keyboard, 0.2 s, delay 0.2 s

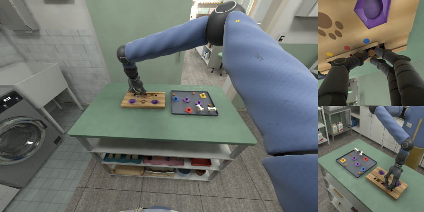R -160 505 727, 2 91 42, -90 -17 40, 8, tips 0 -18 176, 15 18 178, -15 8 176. Base. Camera 557, 0 67 74, 100 0 0

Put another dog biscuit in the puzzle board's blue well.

> thumb 0 -4 1 index 0 4 1
